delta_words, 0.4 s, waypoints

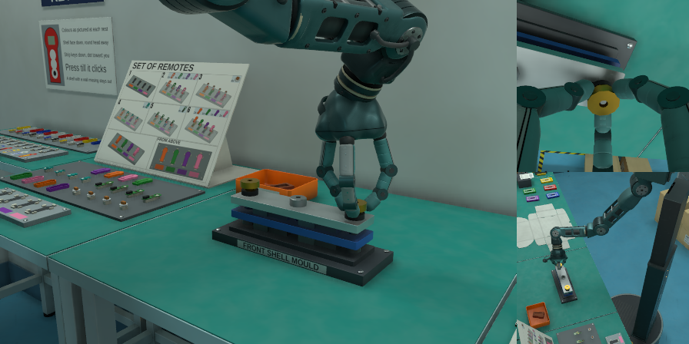R 135 219 660, 8 99 -10, 65 -12 -75, 23, tips 0 -19 151, 17 10 150, -19 11 151. Base. Camera 313, 0 25 97, 100 0 0

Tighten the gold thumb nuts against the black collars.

R left 1 up 1 near 3 cw 28 close 15t500525485i468484476m535480473 B500500500
